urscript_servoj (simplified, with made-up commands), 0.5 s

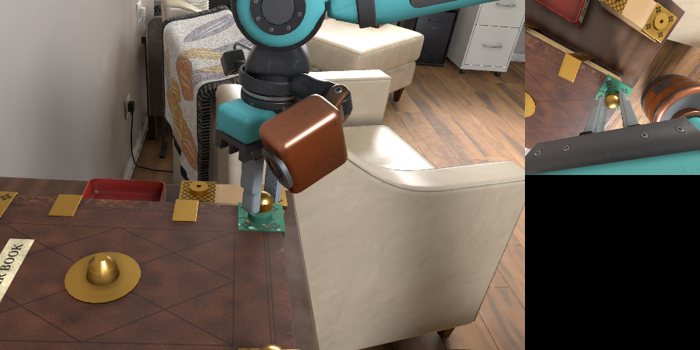R joints 32 13 94 0 73 -139, 673 -380 863, 0 0 -100, -95 -30 0, 24. Camera 912 36 1184, -42 -74 -52, -89 45 8
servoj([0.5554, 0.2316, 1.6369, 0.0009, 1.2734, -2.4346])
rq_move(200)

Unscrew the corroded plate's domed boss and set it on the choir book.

servoj([0.5515, 0.2317, 1.6180, 0.0019, 1.2914, -2.4133])
rq_move(255)
